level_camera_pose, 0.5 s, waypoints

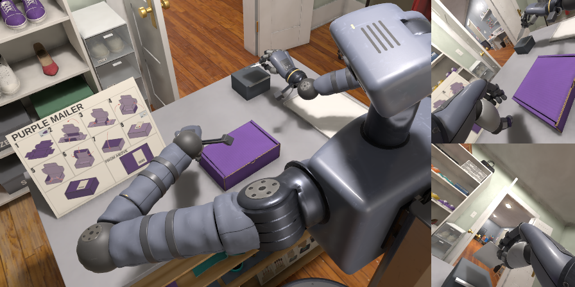R 109 814 1159, -47 50 72, -27 -86 42, 0, tips 15 41 123, 21 53 124, 4 52 125, -13 50 121, -27 50 109. L -124 834 758, -2 98 17, 10 18 -98, 36, tips 15 -21 124, 21 -72 126, 4 -72 125, -12 -74 121, -27 -75 110. Base. Camera 988, -6 73 68, 100 8 0
R527704540453550572473414542000t500500500i500500500m500500500r500500500l500500500 L469709439498598517510518402036t500500500i500500500m500500500r500500500l500500500 B500500500

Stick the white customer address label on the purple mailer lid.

R525703526452550572473413542000t501508497i499496498m500498499 Lt500501501m499500500
